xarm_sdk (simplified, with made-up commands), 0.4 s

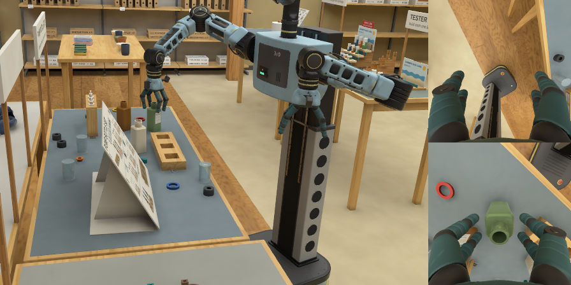R 434 -401 110, -1 0 -100, -35 93 0, 65, tips 19 -41 131, 19 40 131, -19 40 131, -19 -40 131. L 296 410 249, 0 0 -100, 80 -59 0, 112, tips 19 66 131, 19 -66 131, -19 -66 131, -19 66 131. Base. Camera 1271 1475 728, -49 -80 -35, -86 51 5
right.set_servo_cartesian([434.1, -400.8, 110.1, 179.8, -0.3, -159.2])
right.set_gripper_position(497)
right.move_thumb(18.6, -41.0, 130.9)
right.move_index(18.6, 40.5, 131.3)
right.move_middle(-18.6, 40.5, 131.3)
right.move_ring(-18.6, -40.5, 131.3)
left.set_servo_cartesian([296.1, 409.5, 249.3, 180.0, -0.3, 53.5])
left.set_gripper_position(850)
left.move_thumb(18.6, 66.1, 131.0)
left.move_index(18.6, -66.1, 131.1)
left.move_middle(-18.6, -66.1, 131.1)
left.move_ring(-18.6, 66.1, 131.0)
base.move(0.0, 0.0, 0.0)

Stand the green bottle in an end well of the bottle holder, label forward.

right.set_servo_cartesian([433.9, -400.9, 70.3, 179.9, 0.2, -159.3])
right.set_gripper_position(501)
right.move_thumb(18.6, -41.2, 130.9)
right.move_index(18.6, 40.8, 131.3)
right.move_middle(-18.6, 40.8, 131.3)
right.move_ring(-18.6, -40.8, 131.3)
left.set_servo_cartesian([296.0, 409.5, 249.3, 180.0, -0.3, 53.5])
